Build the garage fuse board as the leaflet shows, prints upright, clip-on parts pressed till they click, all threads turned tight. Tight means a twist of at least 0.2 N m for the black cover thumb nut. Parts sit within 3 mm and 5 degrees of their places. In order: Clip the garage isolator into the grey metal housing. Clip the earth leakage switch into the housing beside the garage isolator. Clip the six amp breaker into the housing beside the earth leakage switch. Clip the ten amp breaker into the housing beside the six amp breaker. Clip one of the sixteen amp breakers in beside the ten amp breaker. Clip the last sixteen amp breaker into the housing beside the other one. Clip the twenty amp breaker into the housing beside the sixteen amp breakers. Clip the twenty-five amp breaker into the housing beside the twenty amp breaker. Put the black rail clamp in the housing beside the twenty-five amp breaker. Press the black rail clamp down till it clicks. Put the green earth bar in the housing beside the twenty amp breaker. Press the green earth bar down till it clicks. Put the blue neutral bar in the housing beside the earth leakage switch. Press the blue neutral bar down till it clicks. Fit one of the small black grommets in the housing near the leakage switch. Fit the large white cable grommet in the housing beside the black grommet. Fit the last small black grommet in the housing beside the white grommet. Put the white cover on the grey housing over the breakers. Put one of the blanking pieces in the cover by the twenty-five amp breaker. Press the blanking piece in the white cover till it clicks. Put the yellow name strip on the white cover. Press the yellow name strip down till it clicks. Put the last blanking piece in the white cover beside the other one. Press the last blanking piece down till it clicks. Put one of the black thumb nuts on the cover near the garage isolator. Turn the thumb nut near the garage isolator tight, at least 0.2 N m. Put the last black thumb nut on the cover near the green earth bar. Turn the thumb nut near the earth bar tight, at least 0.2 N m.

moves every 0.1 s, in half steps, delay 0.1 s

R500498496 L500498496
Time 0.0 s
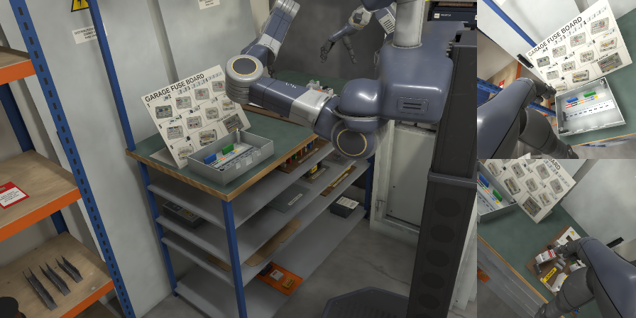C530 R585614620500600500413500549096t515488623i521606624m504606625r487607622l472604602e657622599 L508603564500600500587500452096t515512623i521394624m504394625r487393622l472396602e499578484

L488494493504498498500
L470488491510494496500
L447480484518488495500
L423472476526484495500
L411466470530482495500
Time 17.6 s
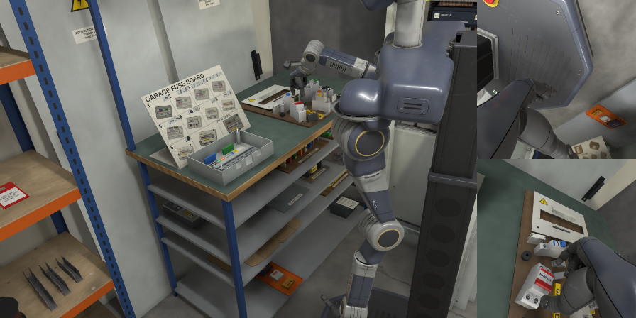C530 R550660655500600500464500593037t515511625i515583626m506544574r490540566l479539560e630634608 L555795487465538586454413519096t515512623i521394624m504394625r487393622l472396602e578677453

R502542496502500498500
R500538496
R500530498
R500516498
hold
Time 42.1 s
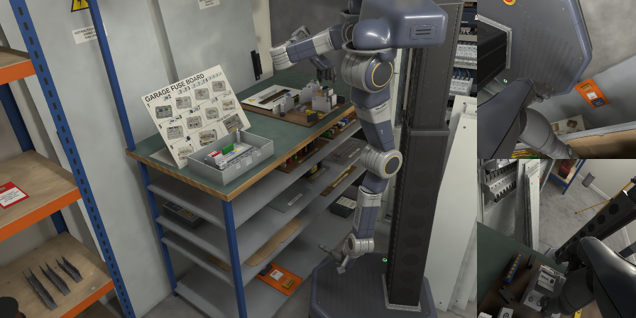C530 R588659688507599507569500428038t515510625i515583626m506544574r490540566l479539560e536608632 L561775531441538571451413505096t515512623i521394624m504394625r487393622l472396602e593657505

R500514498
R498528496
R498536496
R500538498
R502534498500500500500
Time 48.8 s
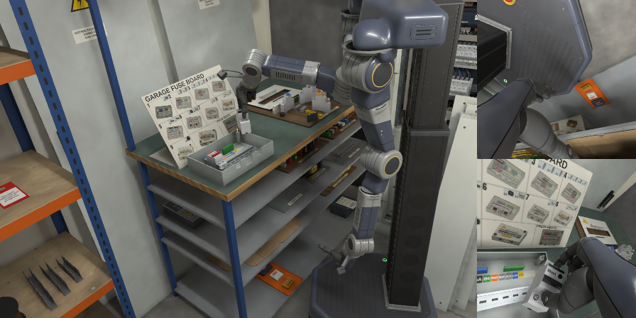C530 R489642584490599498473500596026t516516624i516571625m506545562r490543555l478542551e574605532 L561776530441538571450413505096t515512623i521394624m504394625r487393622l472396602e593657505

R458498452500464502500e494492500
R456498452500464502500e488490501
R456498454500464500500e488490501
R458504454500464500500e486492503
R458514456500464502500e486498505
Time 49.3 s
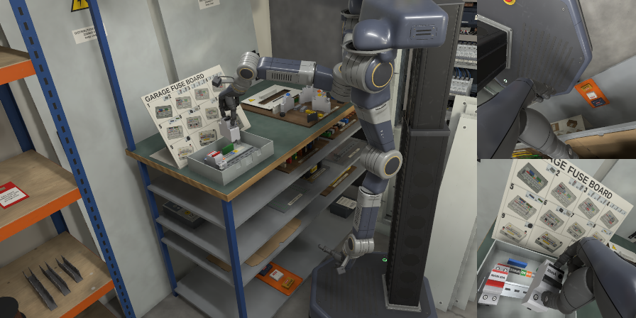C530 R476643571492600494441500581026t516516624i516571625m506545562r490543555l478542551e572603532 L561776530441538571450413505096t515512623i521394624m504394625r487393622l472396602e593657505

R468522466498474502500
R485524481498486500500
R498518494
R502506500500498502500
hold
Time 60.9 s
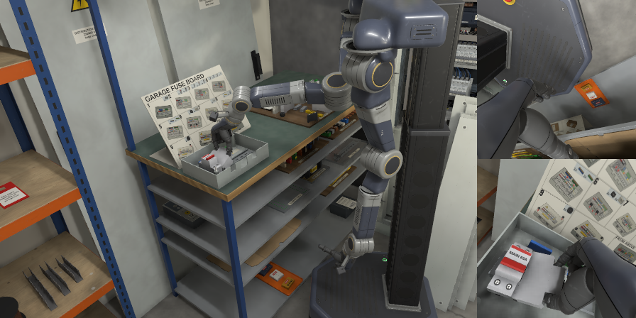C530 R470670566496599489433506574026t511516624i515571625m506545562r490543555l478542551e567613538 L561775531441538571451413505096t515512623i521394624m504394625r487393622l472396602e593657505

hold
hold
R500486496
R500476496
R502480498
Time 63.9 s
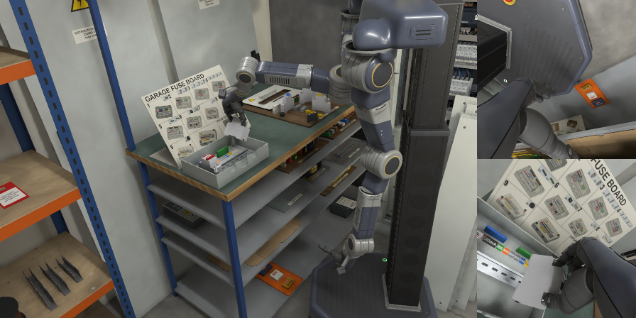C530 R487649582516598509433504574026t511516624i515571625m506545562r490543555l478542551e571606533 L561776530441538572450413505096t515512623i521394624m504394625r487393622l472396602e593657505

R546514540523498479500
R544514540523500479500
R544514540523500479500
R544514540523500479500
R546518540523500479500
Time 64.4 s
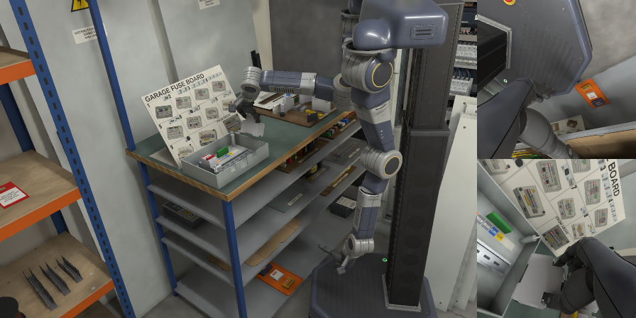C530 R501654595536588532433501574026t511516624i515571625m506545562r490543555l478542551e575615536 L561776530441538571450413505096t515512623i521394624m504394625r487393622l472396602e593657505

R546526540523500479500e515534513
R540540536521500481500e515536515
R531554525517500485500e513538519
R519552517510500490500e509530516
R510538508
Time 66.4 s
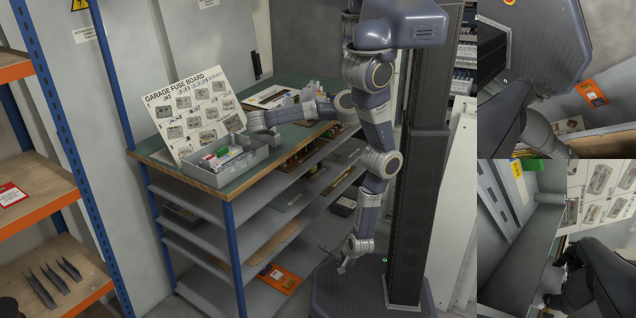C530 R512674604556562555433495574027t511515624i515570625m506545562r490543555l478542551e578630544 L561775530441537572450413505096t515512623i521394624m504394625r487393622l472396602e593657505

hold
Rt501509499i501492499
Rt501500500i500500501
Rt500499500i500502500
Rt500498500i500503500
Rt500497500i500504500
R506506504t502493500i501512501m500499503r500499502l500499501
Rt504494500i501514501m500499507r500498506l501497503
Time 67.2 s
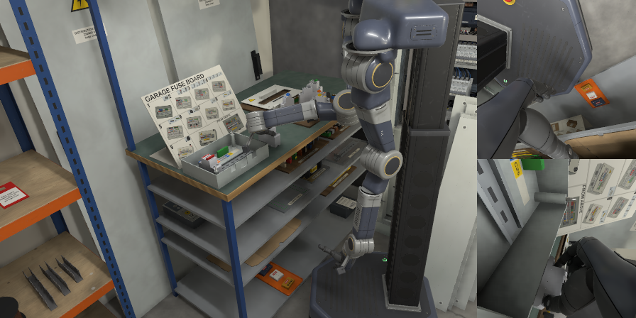C530 R512674604556562555433495574032t510511624i514572625m506545563r490543556l478541551e577630544 L561776530441538572450413505096t515512623i521394624m504394625r487393622l472396602e593657505

Rt505496500i501515500m500498507r500499504l501498505
Rt505499500i502512500m500500506r500499503
Rt506500500i501505500m500500505r500499505l500500502
R504494500t505506500i500494500r500499505l500500504
R504478500t504510500i500488500m500501500r500500502l500500502
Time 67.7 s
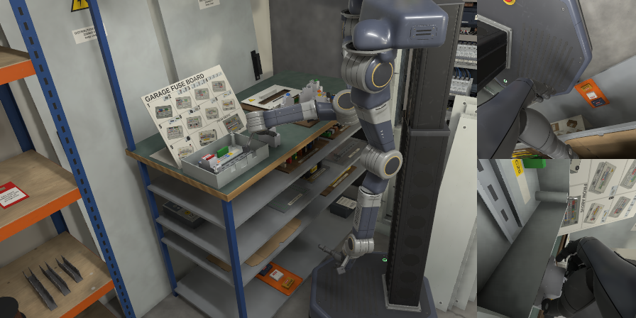C530 R512674605557562554433496574042t513508624i516587625m506543573r490540564l479539557e577630544 L561776530441538571450413505096t515512623i521394624m504394625r487393622l472396602e593657505

R502464500m500500497r500501498l500501500e503484486
R502456498t500499500i499501500m500500501r500500501l500500502
R504456498t499496500i499505500l500500502
R504462500
R504474500t500498500
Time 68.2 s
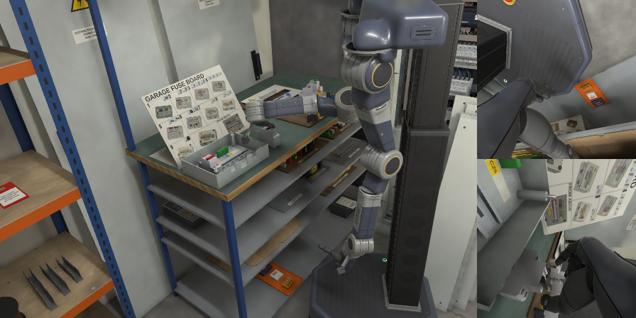C530 R513663604557562554433496574037t515511624i515583625m506543574r490540566l478539559e578626541 L561776530441538572450413505096t515512623i521394624m504394625r487393622l472396602e593657505

Rl501500500
hold
R502498502
hold
R502498502498500504500
R504496502492498508500
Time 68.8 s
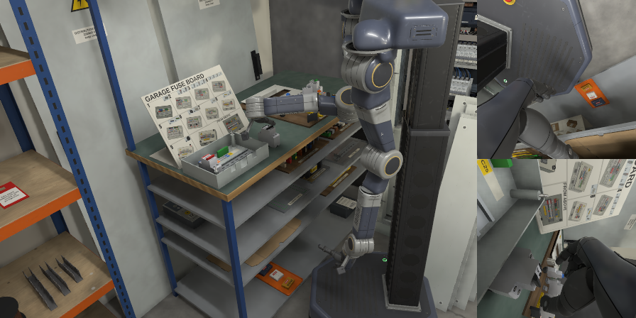C530 R513662604557562554433496574038t515510624i515583625m506543574r490540566l479539559e578626541 L561776530441538571450413505096t515512623i521394624m504394625r487393622l472396602e593657505

R506494502485496513500
R508494502479496521500e523486485
R508494504477496523500e523482483
R508496504475496523500
R508498506475496523500
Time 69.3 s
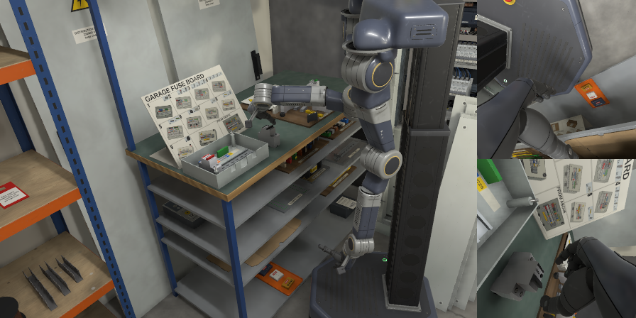C530 R513661605543579543431498573038t515510624i515583625m506543574r490540566l479539559e583623538 L561775530441538571451413505096t515512623i521394624m504394625r487393622l472396602e593657505

R508496506475496523500
R508496506475496523500
R508498504475498523500
R508498504475498523500
R508498506475496523500e507482488
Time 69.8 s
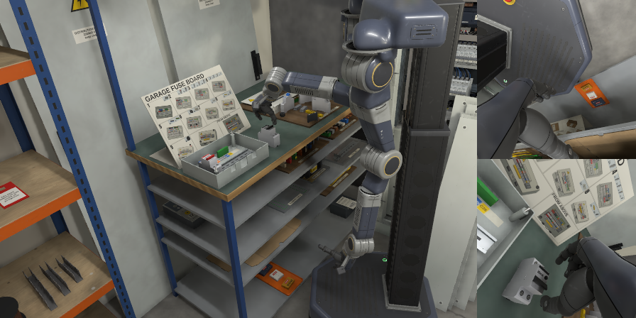C530 R514661605522595523430500571038t515510624i515583625m506543574r490540566l479539559e587620535 L561776530441538571450413505096t515512623i521394624m504394625r487393622l472396602e593657505

R508498506479496521500
R508498504483498515500
R506500504488500509500
hold
R502500502500500502500
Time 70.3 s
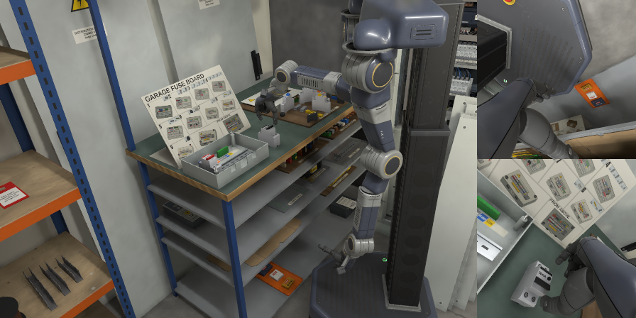C530 R515661606508599507428500569038t515510624i515583625m506543574r490540566l479539559e588617533 L561775530441538571451413505096t515512623i521394624m504394625r487393622l472396602e593657505

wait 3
R502500500
hold
R502500498
hold
hold
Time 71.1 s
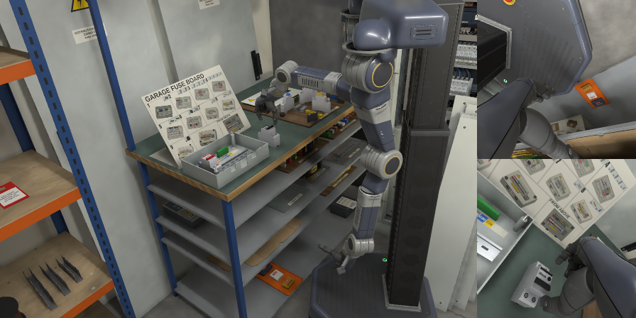C530 R515662605507599508428500569038t515510624i515583625m506543574r490540566l479539559e589617533 L561776530441538571450413505096t515512623i521394624m504394625r487393622l472396602e593657505

hold
R502514502
R502528502
R502534502
R502536500
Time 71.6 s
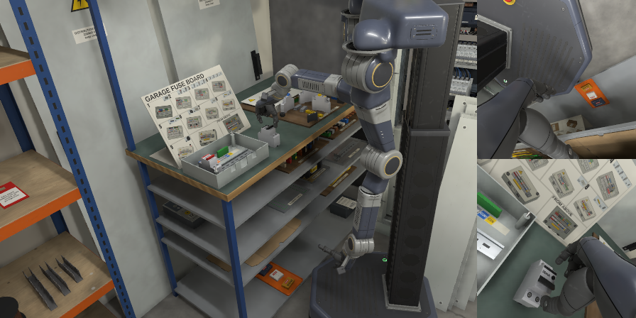C530 R515666606507599508428500569038t515510624i515583625m506543574r490540566l479539559e589619534 L561776530441538571450413505096t515512623i521394624m504394625r487393622l472396602e593657505

R502534500
R502526500
R502514500
hold
hold
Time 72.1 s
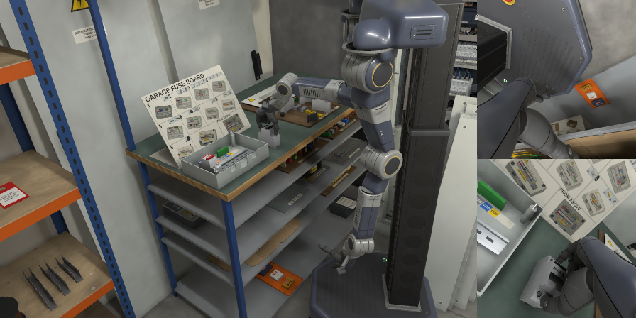C530 R515673605507599508428500569038t515510624i515583625m506543574r490540566l479539559e591622536 L561776530441538571450413505096t515512623i521394624m504394625r487393622l472396602e593657505

hold
hold
hold
R500498500
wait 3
Rt500505500i500495500
hold
Rt500505500i500495500
Rt500504500i500495500
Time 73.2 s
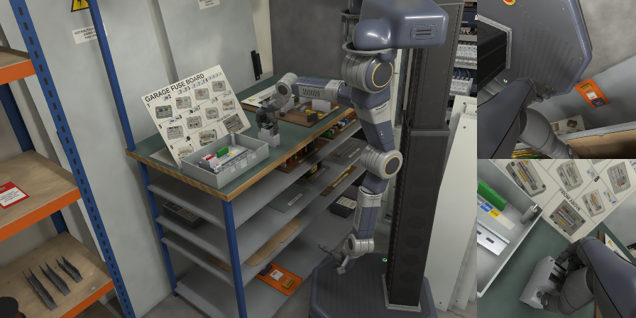C530 R514672605507599508428500569032t515514624i515579625m506543574r490540566l479539559e591622535 L561776530441538571450413505096t515512623i521394624m504394625r487393622l472396602e593657505

Rt500504500i500495500
Ri500495500
Rt500504500i500500499
Rt501500500i500499500
Rt501505499i501493499m500500499l500500499
Rt501511498i502486498m500500497r500500497l500500497
Rt501515498i502483497
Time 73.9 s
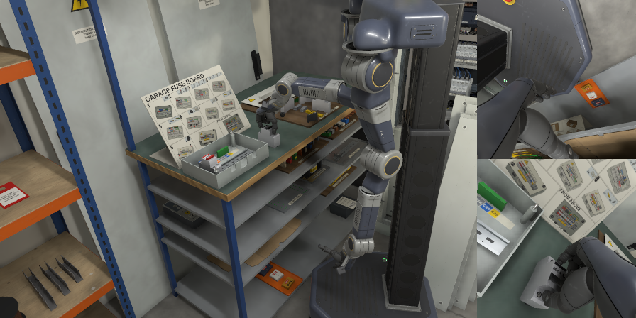C530 R514672605507599508428500569026t515518624i515575625m506543574r490540566l479539559e591622535 L561776530441538571450413505096t515512623i521394624m504394625r487393622l472396602e593657505

Rm500500497r500500497l501500497
R502488500t500516497i501484497m500500497r500500497l501501498e492488496
R502466500t501516497m500500497l501501498
R502440502500500500500m500500497r500500497l500500498
R502420500m500500497l500500498
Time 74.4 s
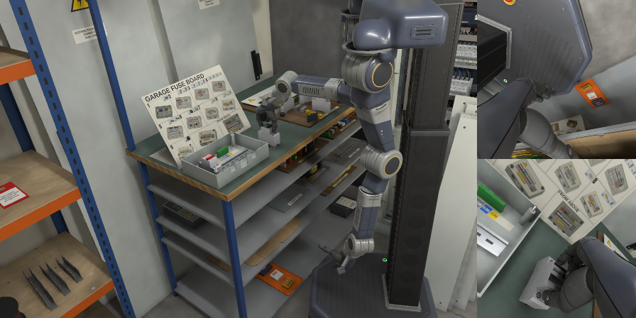C530 R514669605507599508428500569024t515519624i515573625m506544569r491540561l479540555e590620534 L561776530441538571450413505096t515512623i521394624m504394625r487393622l472396602e593657505

R492414492m500500497r499501497l500500498
R475420475
R456440458m500501498l500501498
R439468441e480474493
R429488433m500501498r500501499l500501499e476482499
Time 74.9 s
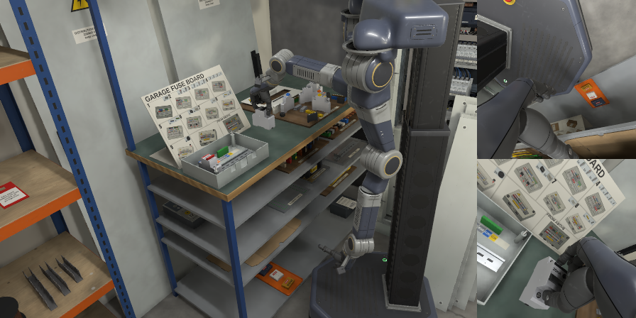C530 R507648598508599508428500569025t515519624i515573625m506544564r490541557l479541552e583609531 L561775530441538571451413505096t515512623i521394624m504394625r487393622l472396602e593657505

R427496431e474490503
R427500431e470490505
R427498429r500502499
R429498431
R429498431
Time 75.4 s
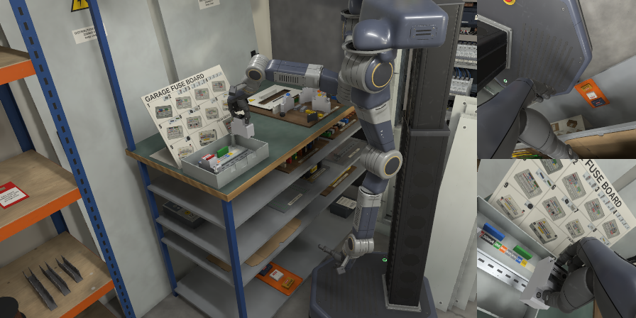C530 R486648579508599508428500570025t515519624i515573625m506545563r490543556l478541551e574607533 L561776530441538571450413505096t515512623i521394624m504394625r487393622l472396602e593657505

R429498433
R433498435500498502500e449482518
R444498445e455480516
R460496460e463486516
R477496477e475488511
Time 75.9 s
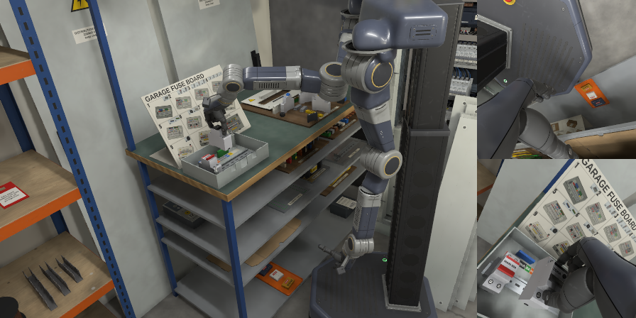C530 R468648563507599508428500569025t515519624i515573625m506545563r490543556l478542551e563604537 L561776530441538571450413505096t515512623i521394624m504394625r487393622l472396602e593657505

R492498490e488496505
R502498498e496502502
hold
hold
hold
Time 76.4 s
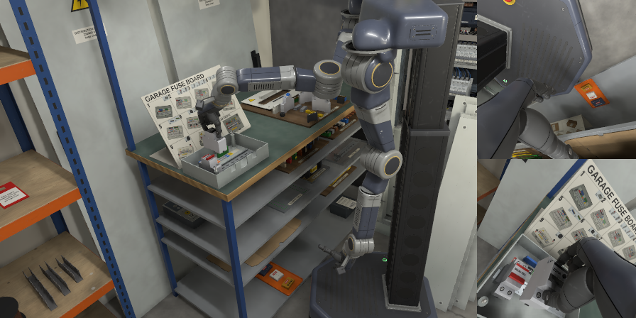C530 R465648560507599508428500569025t515519624i515573625m506545563r490543556l478542551e560603538 L561776530441538571450413505096t515512623i521394624m504394625r487393622l472396602e593657505

R504516504498498500500
R506534506496498502500
R506548506
R504554504e500524508
R504558502t500516497e498524510
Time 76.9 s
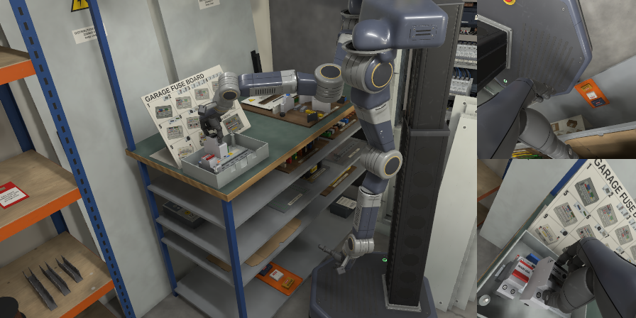C530 R465655560506600506427500568025t515519624i515573625m506545563r490543556l478542551e561607539 L561776530441538571450413505096t515512623i521394624m504394625r487393622l472396602e593657505

R502554500e498522510
R500540500
R500526498
R502520498
R502518500
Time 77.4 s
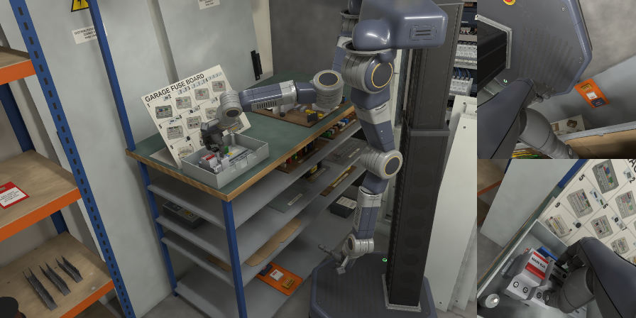C530 R465668560507600506427500568025t515519624i515573625m506545563r490543556l478542551e561612542 L561776530441538571450413505096t515512623i521394624m504394625r487393622l472396602e593657505

R502518502
R502522500
R504532502
R504542502
R504548502
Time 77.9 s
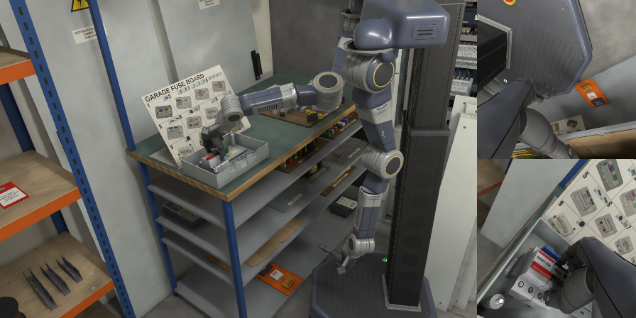C530 R465671559505600507427499568025t514518624i514573625m506545563r490543556l478542551e560614543 L561775530441537571451413505096t515512623i521394624m504394625r487393622l472396602e593657505

R504552502
hold
R506550502
R506536502
R506522502
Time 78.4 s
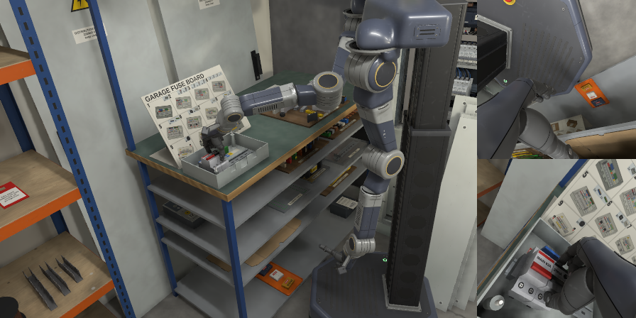C530 R465671560505600506427499569026t513518624i514573625m506545563r490543556l478542551e559614543 L561775530441537571451413505096t515512623i521394624m504394625r487393622l472396602e593657505

R506504502e502496494
R506490502e502488492
R504488502
hold
hold
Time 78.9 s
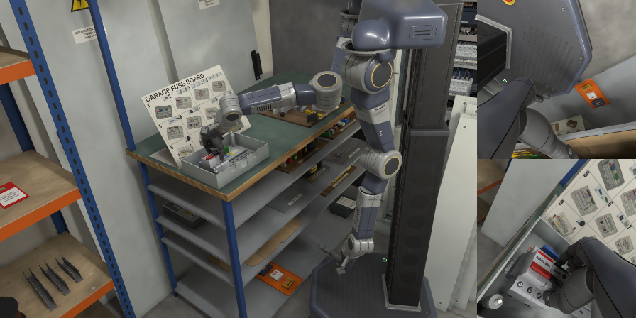C530 R465671560507600506427501568025t514518624i515573625m506545563r490543556l478542551e560613542 L561776530441538571450413505096t515512623i521394624m504394625r487393622l472396602e593657505

R504492500500500500500
hold
Rt500511498i501487497
Rt500504499i500496499
Rt500499500i500501500
R502490502t500498500i500502500
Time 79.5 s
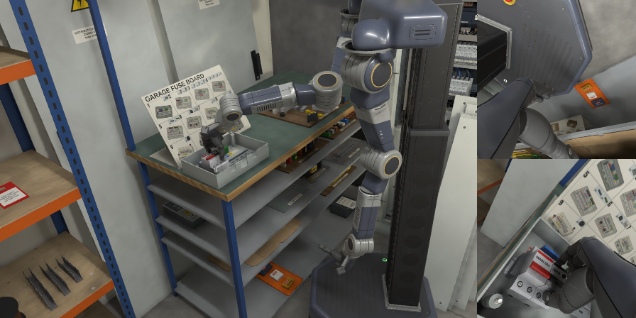C530 R465670560507600506427500568026t515518624i515574625m506545563r490543556l478542551e560613542 L561775530441538571450413505096t515512623i521394624m504394625r487393622l472396602e593657505

R504488502t500497500i500503500
R504476502t500496500i500504500
R508458506t500493500i500507500m500499505r500498503l500500503
R521444527t500495500m500499506r500497504l500499503
R536442550m500500506r500499505l501498506e529482475
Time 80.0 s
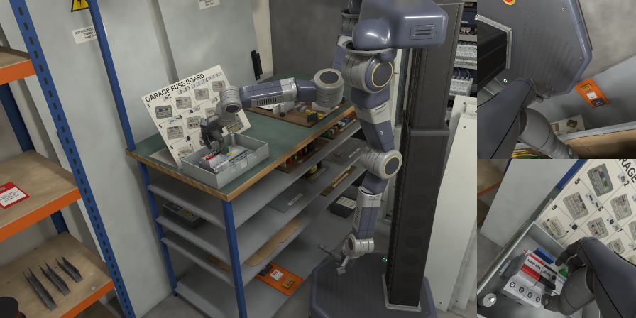C530 R466662561507600506427501568036t514512624i515581626m506544565r490542558l478541553e561610541 L561776530441538571450413505096t515512623i521394624m504394625r487393622l472396602e593657505

R551464570m500500506r500499503e537494478
R560486583498500502500m500500505r500500502l500500503e537506484
R564498589r500500502l500500502e535510488
R564500591m500500502r500500502e526508491
R562500591r500500502e518508495
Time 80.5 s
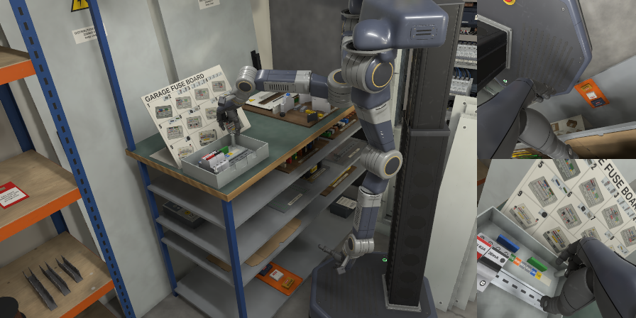C530 R481656581505600505427501568038t515510624i515583626m506544573r490541563l478540558e570609535 L561776530441538571451413505096t515512623i521394624m504394625r487393622l472396602e593657505

R562500589r500500502l500500501e512506499
R564500587500502500500r500500502e506504500
R564498589498502502500
R564498589
R562500589
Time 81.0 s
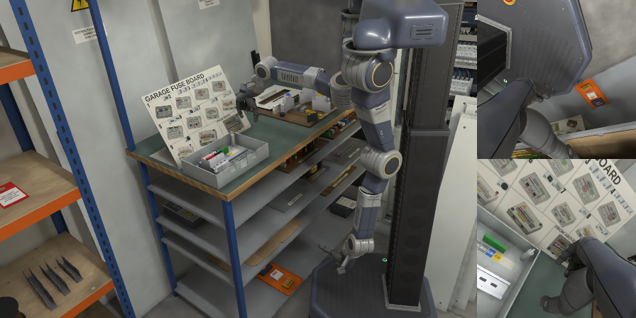C530 R498656606504600504428501569038t515510624i515583626m506544574r490540566l478540559e573611535 L561776530441538571451413505096t515512623i521394624m504394625r487393622l472396602e593657505

R562500587
R564500587500500500500e463514524
R564500587500500502500
R562498587
R562498589498500500500
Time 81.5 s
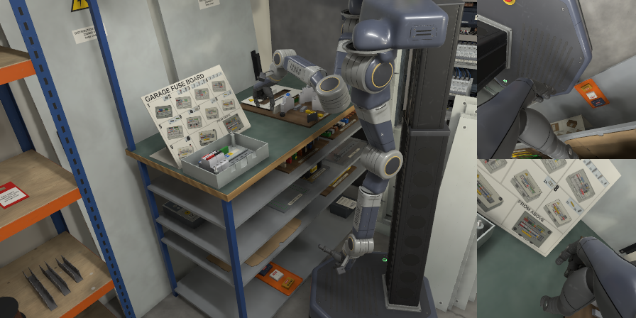C530 R515656630504600504428500569038t515510624i515583626m506544574r490540566l478540559e565616541 L561776530441538571450413505096t515512623i521394624m504394625r487393622l472396602e593657505

R564500589
R564500587500500502500e440526577
R564500587500500502500e440524587
R562500587e443524601
R562498587e451522612
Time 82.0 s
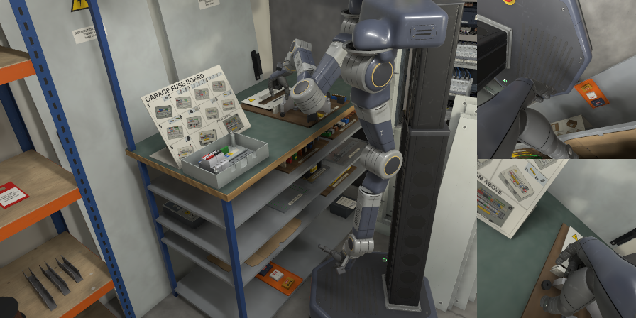C530 R532656654503600503428500569038t515510624i515583626m506544574r490540566l478540559e548624561 L561776530441538571450413505096t515512623i521394624m504394625r487393622l472396602e593657505

R564498587498500502500e458518618
R564500587e470512623
R564500587e480506621
R564500587e492502622
R564498587500502502500e502498620
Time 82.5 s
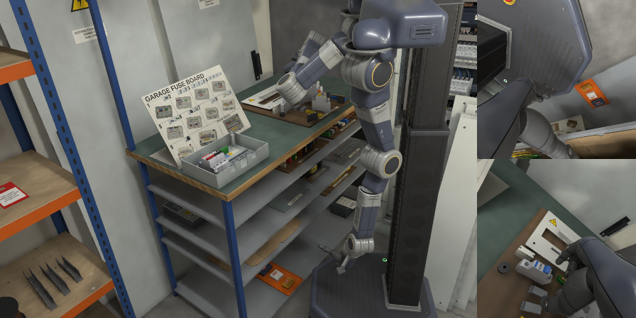C530 R551656681502600501427501569038t515510624i515583626m506544574r490540566l478540559e538628601 L561775531441538571450413505096t515512623i521394624m504394625r487393622l472396602e593657505

R564498587e511492617
R564498585e519488611
R564498585e527484607
R564498585500502502500e535482602
R562498585e542480594
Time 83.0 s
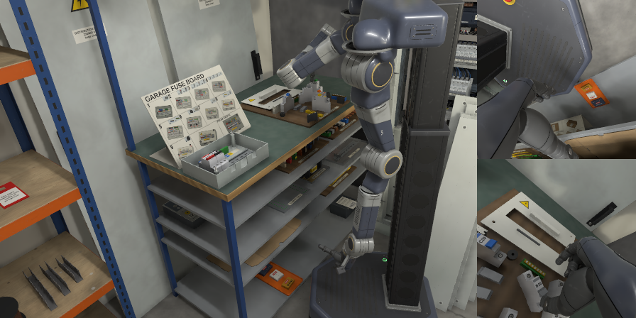C530 R566656703501600500428500569038t515510624i515583626m506544574r490540566l478540559e542625627 L561775531441538571451413505096t515512623i521394624m504394625r487393622l472396602e593657505

R558502577e544480580
R549506564e541484562
R532510542
R517514519
R508508504500500500500
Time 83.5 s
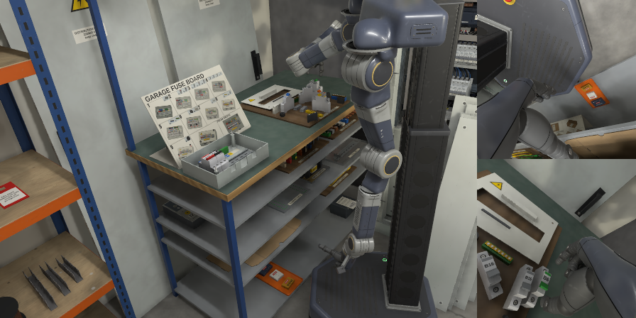C530 R579658720500600500428500570038t515510624i515583626m506544574r490540566l478540559e553621647 L561775531441538571451413505096t515512623i521394624m504394625r487393622l472396602e593657505

hold
hold
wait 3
R500498496
hold
hold
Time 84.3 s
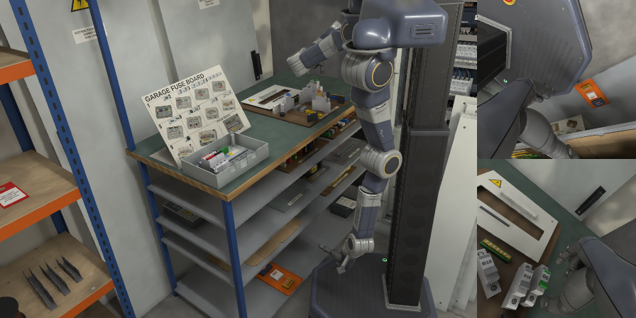C530 R579659721500600500428500569038t515510624i515583626m506544574r490540566l478540559e554621647 L561775531441538571451413505096t515512623i521394624m504394625r487393622l472396602e593657505

hold
R502512496
R502528496
R500534496
R500536496502500500500
